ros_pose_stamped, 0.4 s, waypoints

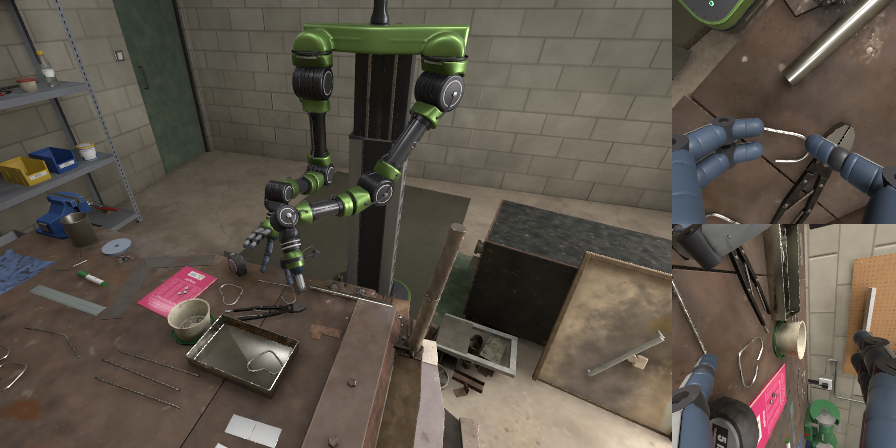R 572 -241 947, 94 0 -35, 35 0 94, 126, tips 0 -75 146, 12 74 147, -12 74 147. L 586 -101 865, 2 1 -100, 73 69 2, 35, tips 0 27 130, 12 -25 131, -12 -25 131. Camera 1288 271 1628, -79 -27 -55, -32 95 0
right_pose: {position: {x: 0.5722, y: -0.2408, z: 0.9475}, orientation: {x: 0.578, y: 0.582, z: 0.404, w: 0.404}}
right_gripper: {position: 0.1261}
right_thumb: {thumb_x: 0.0000, thumb_y: -0.0749, thumb_z: 0.1455}
right_index: {index_x: 0.0115, index_y: 0.0737, index_z: 0.1467}
right_middle: {middle_x: -0.0115, middle_y: 0.0737, middle_z: 0.1467}
left_pose: {position: {x: 0.5864, y: -0.1013, z: 0.8647}, orientation: {x: 0.397, y: 0.918, z: 0.007, w: 0.006}}
left_gripper: {position: 0.0353}
left_thumb: {thumb_x: 0.0000, thumb_y: 0.0270, thumb_z: 0.1296}
left_index: {index_x: 0.0115, index_y: -0.0255, index_z: 0.1309}
left_middle: {middle_x: -0.0115, middle_y: -0.0255, middle_z: 0.1309}

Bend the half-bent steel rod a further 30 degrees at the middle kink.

right_pose: {position: {x: 0.5725, y: -0.2413, z: 0.9423}, orientation: {x: 0.578, y: 0.582, z: 0.404, w: 0.405}}
right_thumb: {thumb_x: 0.0000, thumb_y: -0.0748, thumb_z: 0.1456}
right_index: {index_x: 0.0115, index_y: 0.0736, index_z: 0.1468}
right_middle: {middle_x: -0.0115, middle_y: 0.0736, middle_z: 0.1468}
left_pose: {position: {x: 0.5870, y: -0.1019, z: 0.8600}, orientation: {x: 0.398, y: 0.917, z: 0.004, w: -0.005}}
left_gripper: {position: 0.0350}
left_thumb: {thumb_x: 0.0000, thumb_y: 0.0266, thumb_z: 0.1296}
left_index: {index_x: 0.0115, index_y: -0.0256, index_z: 0.1308}
left_middle: {middle_x: -0.0115, middle_y: -0.0256, middle_z: 0.1308}
